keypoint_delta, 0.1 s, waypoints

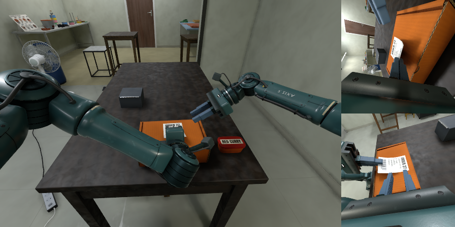R 90 330 444, -81 58 -6, -7 0 100, 28. L 6 363 369, -7 46 88, 5 89 -46, 0. Base. Head -3 36. Camera 469, 0 58 81, 100 0 0

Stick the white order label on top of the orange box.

R500500499499500500499500500 L498503500503496502503504498 B500500500 E500501
